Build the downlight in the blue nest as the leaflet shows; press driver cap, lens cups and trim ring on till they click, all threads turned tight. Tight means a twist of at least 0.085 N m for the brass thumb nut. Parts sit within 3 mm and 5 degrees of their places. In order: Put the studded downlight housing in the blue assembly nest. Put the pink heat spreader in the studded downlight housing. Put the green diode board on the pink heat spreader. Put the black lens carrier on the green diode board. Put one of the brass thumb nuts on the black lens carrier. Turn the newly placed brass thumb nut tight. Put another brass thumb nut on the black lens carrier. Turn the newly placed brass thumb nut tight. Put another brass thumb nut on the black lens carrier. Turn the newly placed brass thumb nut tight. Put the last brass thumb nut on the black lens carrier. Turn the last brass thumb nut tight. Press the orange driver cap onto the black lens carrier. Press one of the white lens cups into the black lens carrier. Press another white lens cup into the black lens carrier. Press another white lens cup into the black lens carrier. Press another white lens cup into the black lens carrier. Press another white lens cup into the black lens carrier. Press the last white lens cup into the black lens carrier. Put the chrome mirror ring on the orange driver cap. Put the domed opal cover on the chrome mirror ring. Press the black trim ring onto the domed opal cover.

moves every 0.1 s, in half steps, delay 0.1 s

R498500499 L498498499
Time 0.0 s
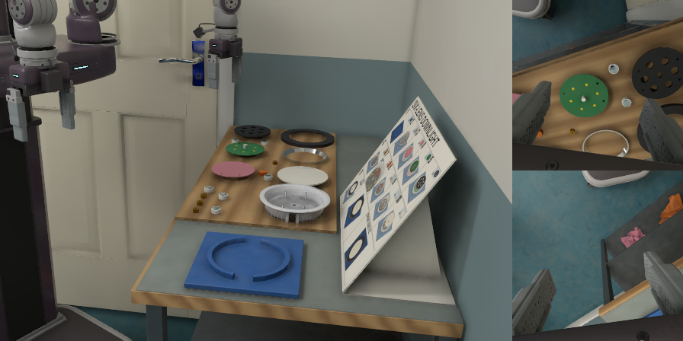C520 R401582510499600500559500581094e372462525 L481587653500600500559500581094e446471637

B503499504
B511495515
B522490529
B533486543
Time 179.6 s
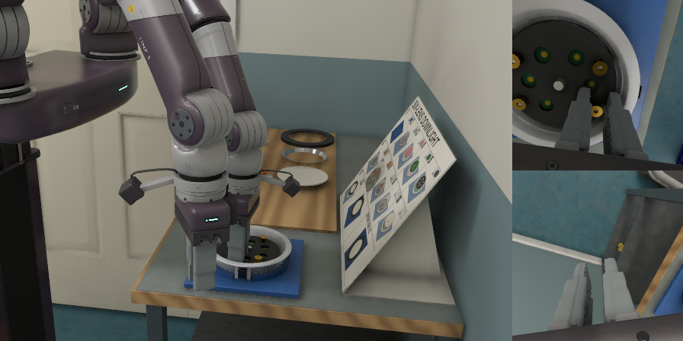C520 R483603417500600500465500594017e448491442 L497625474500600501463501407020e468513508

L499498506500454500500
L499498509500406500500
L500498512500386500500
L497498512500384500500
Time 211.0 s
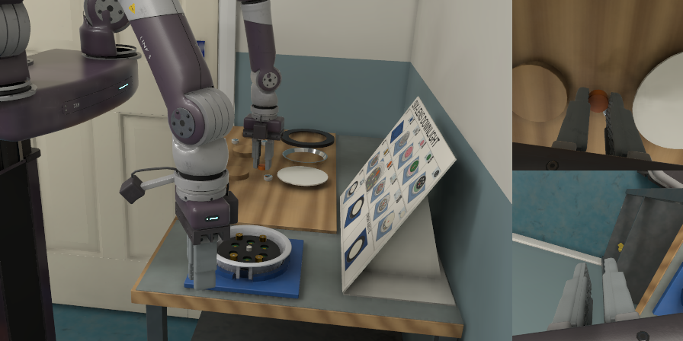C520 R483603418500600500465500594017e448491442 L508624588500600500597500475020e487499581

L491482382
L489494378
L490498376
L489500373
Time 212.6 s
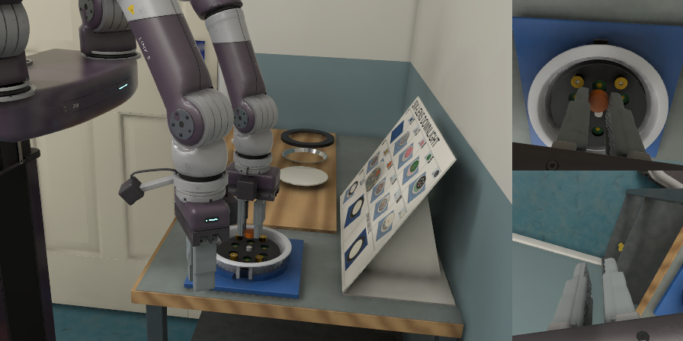C520 R483603417500600500465500594017e447491442 L501622486500600501597500475020e471508515

L499502487
hold
hold
hold
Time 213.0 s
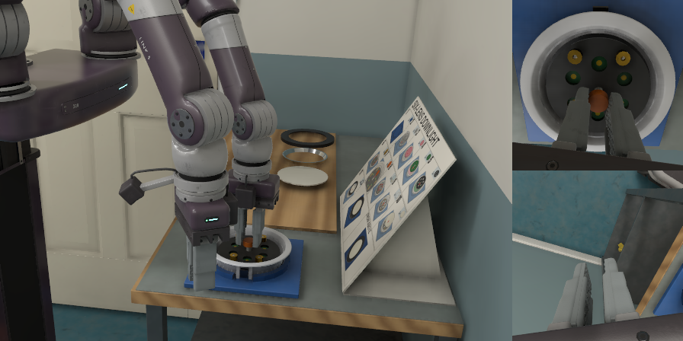C520 R483603417500600500465500594017e447491442 L501623483500600500597500475020e471509514

L499498502
hold
L500498504
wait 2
L499498502
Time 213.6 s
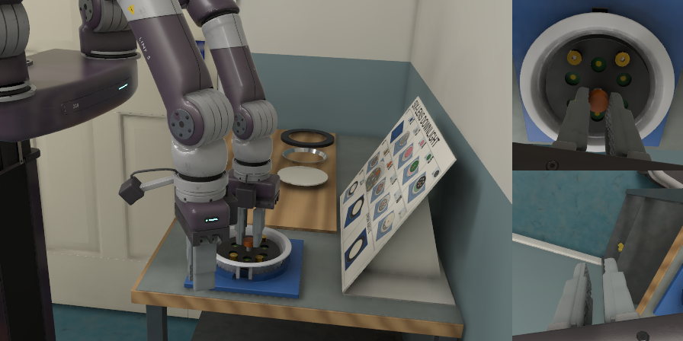C520 R483603417500600500465500594017e447491442 L501623484500600500597500475020e471509514

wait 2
L500500504
L500502504
L498502503
L499502502
L499504502
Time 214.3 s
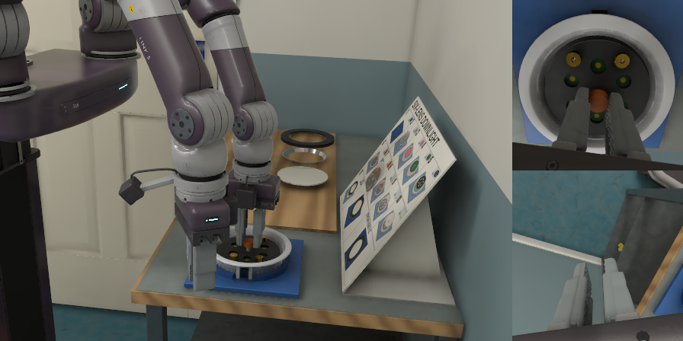C520 R483603417500600500465500594017e447491442 L501624484500600500597500475020e471510514

L499506502
L498508503
L498508503
L499508502
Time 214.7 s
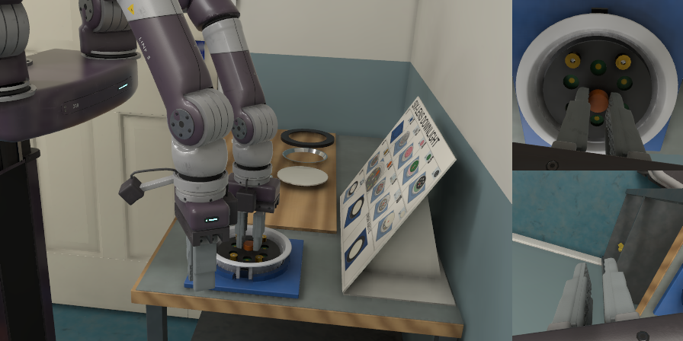C520 R483603417500600500465500594017e447491442 L501625484500600500597500475020e472512514

L499508502
hold
hold
L499498502
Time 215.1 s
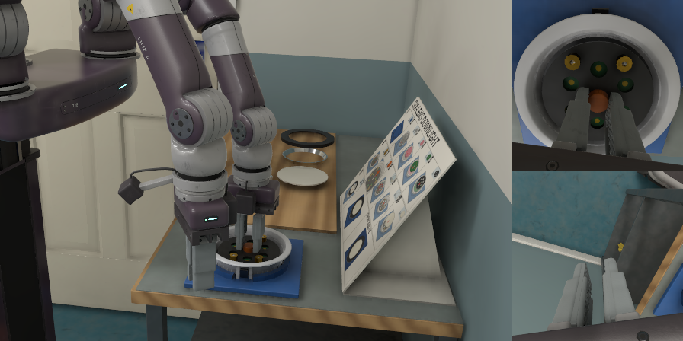C520 R483603417500600500465500594017e448491442 L501626484500600500597500475020e472512514

hold
hold
L499498502
hold
hold
